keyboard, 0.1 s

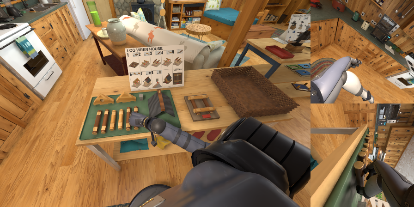R -123 599 399, -16 61 78, -99 -11 -12, 18, tips 15 24 124, 15 71 125, 6 43 74, -10 40 66, -22 39 60. L -578 114 17, -46 45 76, 74 -28 61, 96, tips 15 12 123, 21 -106 124, 4 -106 125, -13 -107 122, -28 -104 102. Base. Head -36 48. Camera 621, -1 76 65, 100 1 0

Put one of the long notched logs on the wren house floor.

R> x1 thumb 0 2 0 index 0 -2 0
